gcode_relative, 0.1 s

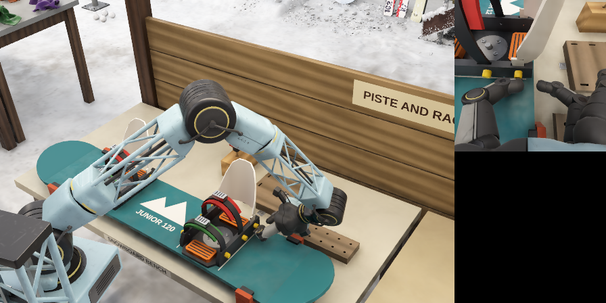R 521 -401 74, 20 74 -64, 96 -28 -2, 22, tips 0 -24 158, 30 125 157, 0 22 160, -30 125 157. Base. Camera -652 -810 1239, 75 33 -58, 36 -93 -6

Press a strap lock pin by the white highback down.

G91 G1 X-1.8 Y-2.9 Z8.3 A0.0 B0.0 C0.0 S22.4
